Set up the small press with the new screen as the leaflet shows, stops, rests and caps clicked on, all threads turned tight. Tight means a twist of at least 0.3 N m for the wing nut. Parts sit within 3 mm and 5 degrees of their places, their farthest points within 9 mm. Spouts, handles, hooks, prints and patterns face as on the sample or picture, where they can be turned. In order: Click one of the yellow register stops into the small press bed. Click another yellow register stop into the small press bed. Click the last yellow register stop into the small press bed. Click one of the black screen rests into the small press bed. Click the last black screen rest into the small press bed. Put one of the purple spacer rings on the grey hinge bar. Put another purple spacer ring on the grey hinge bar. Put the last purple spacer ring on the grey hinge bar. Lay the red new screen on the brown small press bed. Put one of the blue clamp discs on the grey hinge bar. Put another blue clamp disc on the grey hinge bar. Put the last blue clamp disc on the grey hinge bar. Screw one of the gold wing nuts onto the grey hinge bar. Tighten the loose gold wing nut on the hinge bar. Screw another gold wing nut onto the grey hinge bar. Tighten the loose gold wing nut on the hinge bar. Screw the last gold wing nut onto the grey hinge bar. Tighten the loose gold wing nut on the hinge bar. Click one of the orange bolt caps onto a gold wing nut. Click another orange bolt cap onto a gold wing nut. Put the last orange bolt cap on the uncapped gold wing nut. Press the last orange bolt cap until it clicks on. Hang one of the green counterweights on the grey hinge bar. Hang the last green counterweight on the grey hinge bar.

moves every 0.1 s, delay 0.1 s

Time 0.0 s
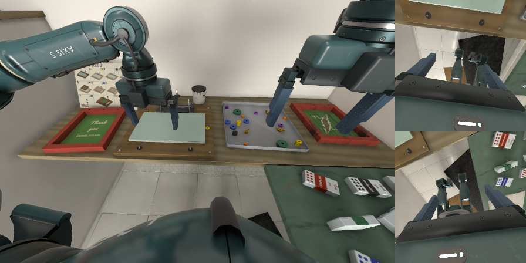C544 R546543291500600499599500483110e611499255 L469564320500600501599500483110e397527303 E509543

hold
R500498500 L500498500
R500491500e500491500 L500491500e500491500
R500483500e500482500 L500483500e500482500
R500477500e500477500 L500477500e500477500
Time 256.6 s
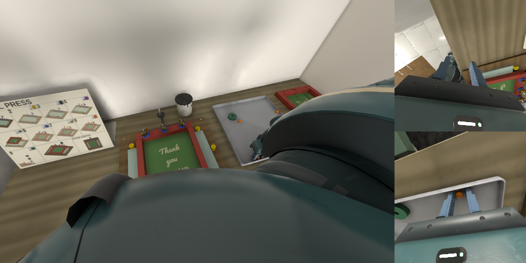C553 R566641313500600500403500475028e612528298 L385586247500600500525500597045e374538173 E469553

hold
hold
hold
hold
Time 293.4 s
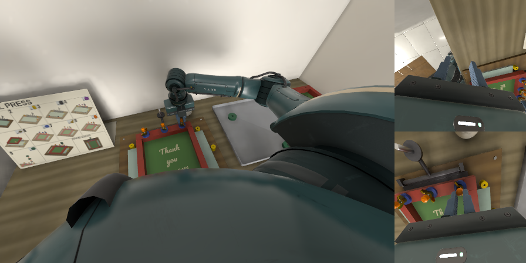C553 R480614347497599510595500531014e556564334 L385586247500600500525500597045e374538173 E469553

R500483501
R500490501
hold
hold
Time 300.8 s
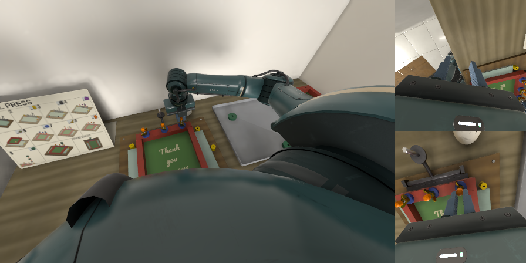C553 R480616348495598518595499531014e558565333 L385586247500600500525500597045e374538173 E469553

R500513500
R500517500
R501518500
hold
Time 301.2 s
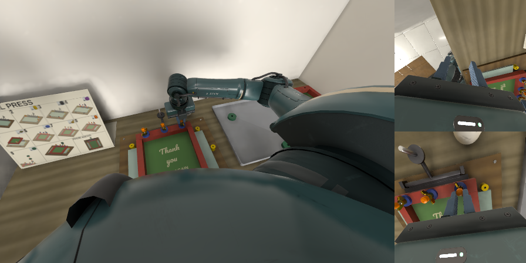C553 R479618349494598520595500531014e558566334 L385586248500600500525500597045e374538174 E469553

hold
R500513499
R500508499
R500504499
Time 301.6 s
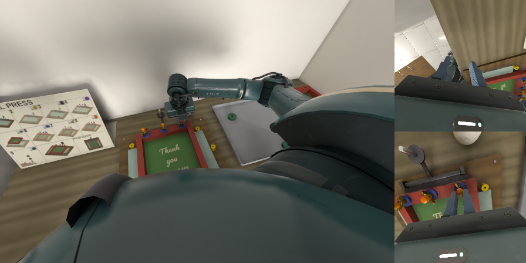C553 R479618348494598519595500531014e558565334 L385586247500600500525500597045e374538173 E469553

R500501499
R500500499
hold
hold
hold
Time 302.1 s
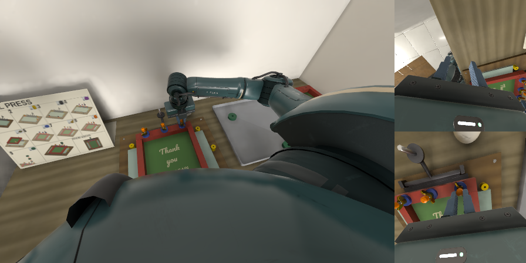C553 R480617348495598518595500531014e558565333 L385586247500600500525500597045e374538173 E469553

hold
hold
R500500500500500500511
hold
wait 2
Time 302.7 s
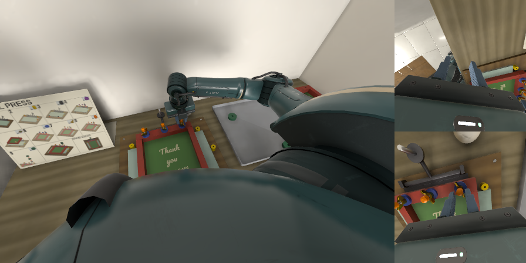C553 R480617347495598518595500531025e558565333 L385586247500600500525500597045e374538173 E469553

R499497501497500499500
R499491502491500497500
R499487502488500497500
R499488502488500497500
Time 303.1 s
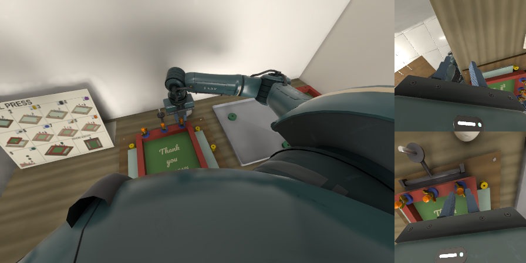C553 R479614348498600507595500532025e555563334 L385586247500600500525500597045e374538173 E469553

R499491502492500497500
hold
R500499500
hold
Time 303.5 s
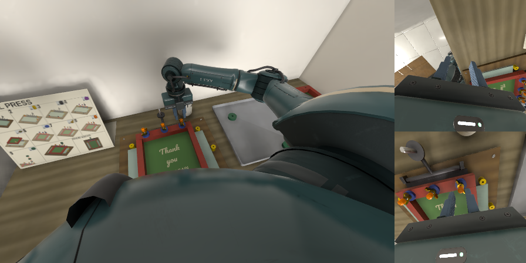C553 R479612348500600500595500532025e553562335 L385586247500600500525500597045e374538173 E469553

hold
R500500500500500500475
hold
hold
hold
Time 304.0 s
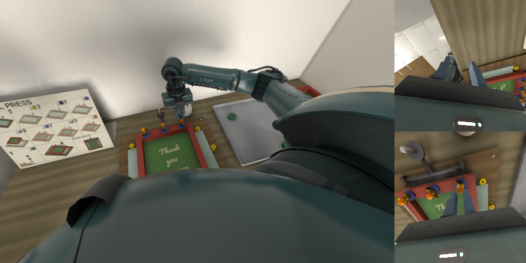C553 R479612348500600500595500532006e553562335 L385586247500600500525500597045e374538173 E469553

hold
hold
R500503500
R500508500
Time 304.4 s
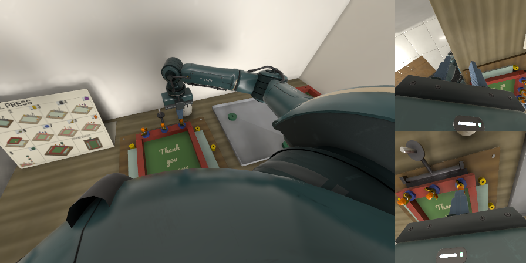C553 R479612348500600500595500532000e553562335 L385586247500600500525500597045e374538173 E469553

R501511500
R501512500
R500511500
R500514500
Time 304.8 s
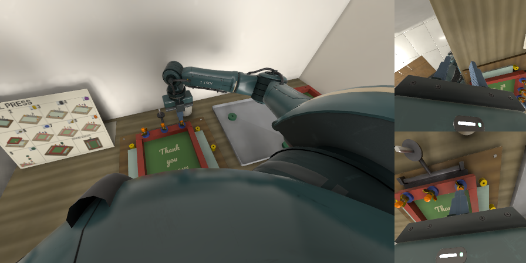C553 R479615349500600500595500532000e553563335 L385586247500600500525500597045e374538173 E469553

R501516500
R501516500
hold
hold
R501508500
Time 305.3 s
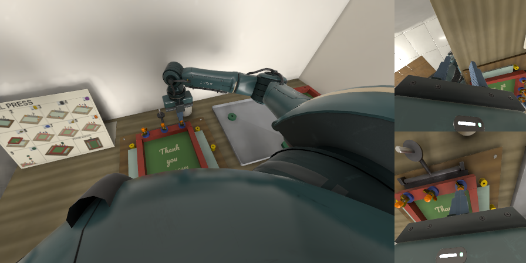C553 R479615349500600501595500532000e553564336 L385586248500600500525500597045e374538174 E469553

R501501500
R500495500
R500490500
R500491499
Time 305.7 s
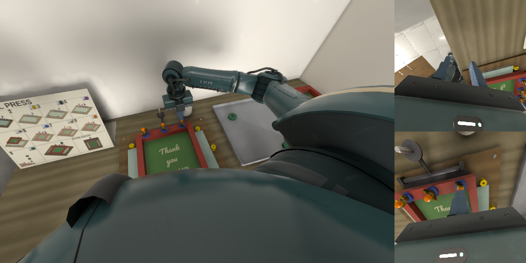C553 R479613348500600500595500532000e553562335 L385586247500600500525500597045e374538173 E469553

hold
hold
hold
R500500500500500500527
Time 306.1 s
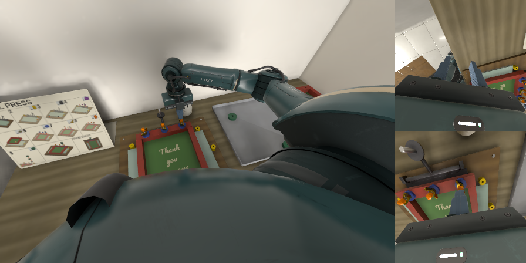C553 R479612348500600500595500532000e553562335 L385586247500600500525500597045e374538173 E469553

hold
hold
hold
hold
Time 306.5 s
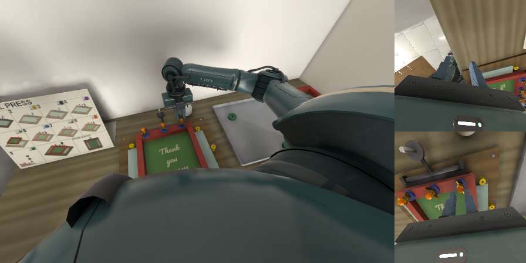C553 R479612348500600500595500532027e553562335 L385586247500600500525500597045e374538173 E469553

hold
R500501500
R501507498
R502513495
R502514494
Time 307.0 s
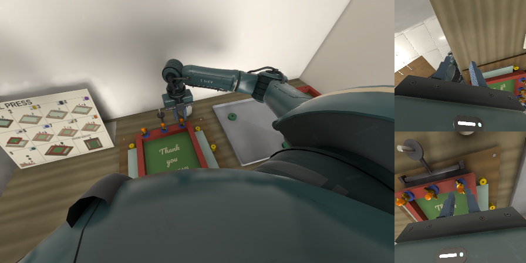C553 R480615347500600500595500532027e554563335 L385586247500600500525500597045e374538173 E469553

R502512495
R501507497
hold
hold
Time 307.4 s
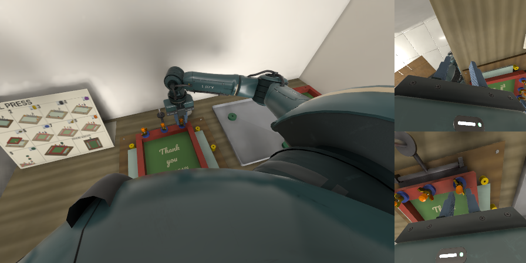C553 R480618346500600500595500532027e554565334 L385586247500600500525500597045e374538173 E469553

R500500500500500500473
hold
hold
hold
hold
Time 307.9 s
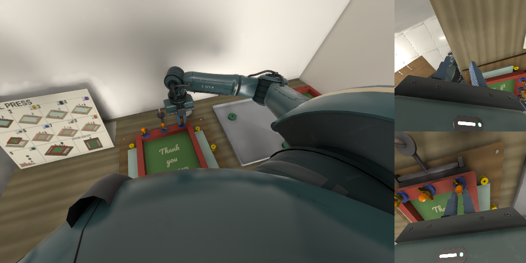C553 R480618346500600500595500532013e554565334 L385586247500600500525500597045e374538173 E469553

hold
hold
R499502501
R499503501
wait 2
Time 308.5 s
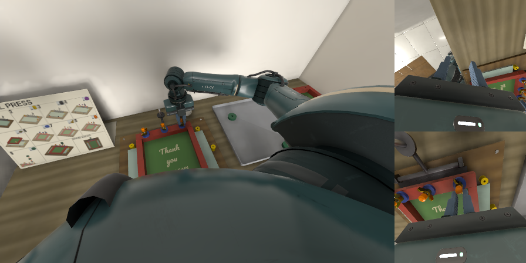C553 R480618346500600500595500531012e554565334 L385586247500600500525500597045e374538173 E469553

R499501500
R500499500e501503499
hold
hold
hold
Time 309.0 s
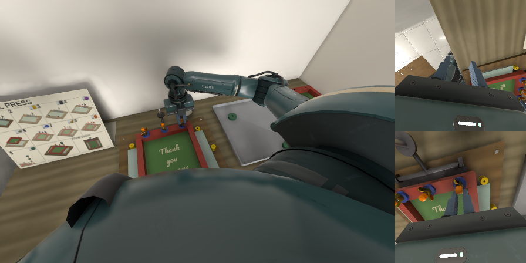C553 R480617346500600500595500532012e554565334 L385586247500600500525500597045e374538173 E469553

R499500500
R499500500500500500513
hold
hold
R500492500
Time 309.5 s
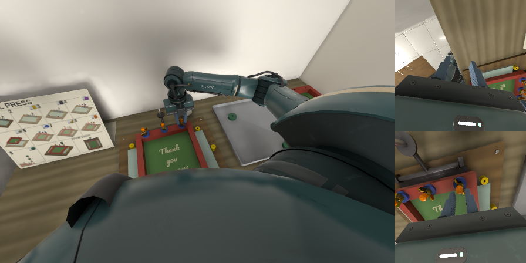C553 R480617346500600500595500532025e554565334 L385586247500600500525500597045e374538173 E469553

R500484501
R499485505
R498492508
R498497507
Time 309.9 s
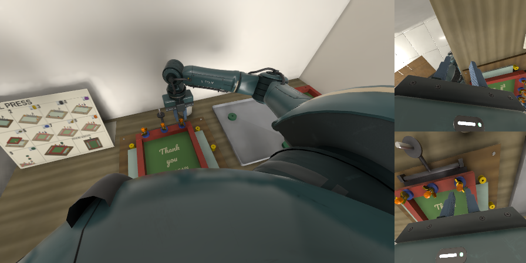C553 R480612347500600500595500532025e554563335 L385586247500600500525500597045e374538173 E469553

hold
hold
hold
R500500500500500500474
hold
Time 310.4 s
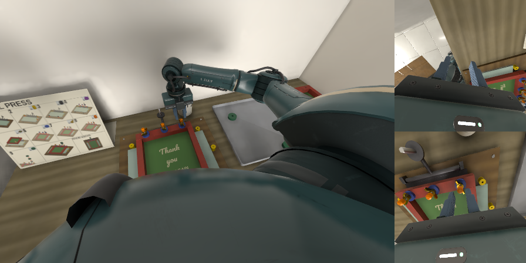C553 R479612349500600500595500532022e553563335 L385586247500600500525500597045e374538173 E469553

hold
hold
hold
hold
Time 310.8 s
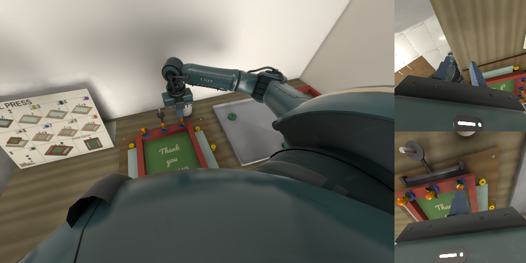C553 R479612349500600500595500532000e553563335 L385586247500600500525500597045e374538173 E469553

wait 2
R500503500
R500507500
R500510500
R500510500
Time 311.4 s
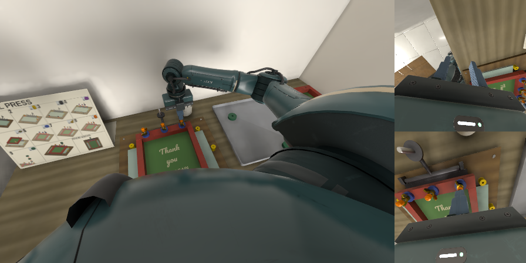C553 R479614349500600500595500532000e553564335 L385586247500600500525500597045e374538173 E469553

R500510500
R500513500
R500514500
hold
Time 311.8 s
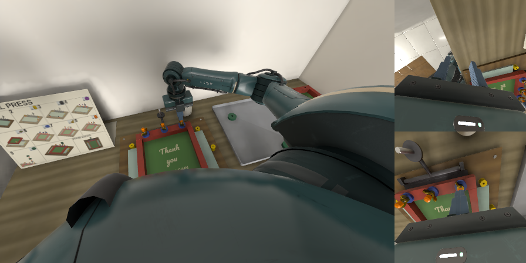C553 R479615349500600501595500531000e553564335 L385586247500600500525500597045e374538174 E469553

hold
R500517500
R500520500
hold
hold
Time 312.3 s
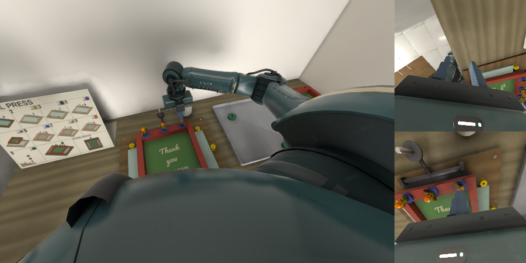C553 R479615350500600501595500531000e553564336 L385586248500600500525500597045e374538174 E469553

hold
R500519500
R500516500
R500509500
R500502500
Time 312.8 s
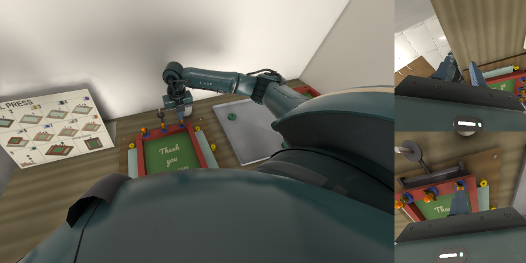C553 R479615349500600500595500532000e553564335 L385586247500600500525500597045e374538174 E469553

R500497500
R500494500
R500494499
hold
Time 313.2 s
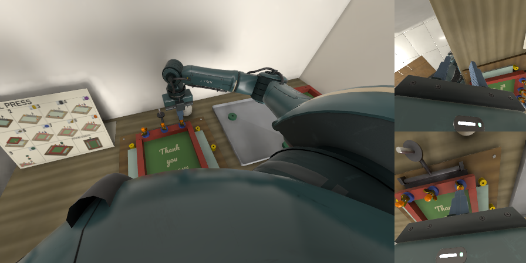C553 R479613349500600500595500532000e553563335 L385586247500600500525500597045e374538173 E469553

hold
hold
R500500500500500500527
hold
hold
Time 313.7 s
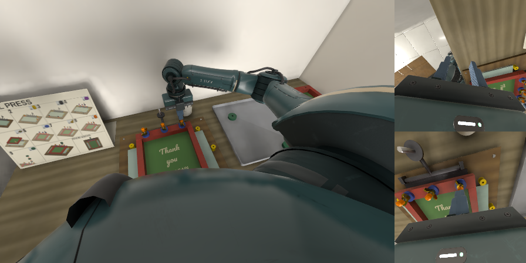C553 R479613349500600500595500532006e553563335 L385586247500600500525500597045e374538173 E469553

hold
hold
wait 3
R500502500
R500508501
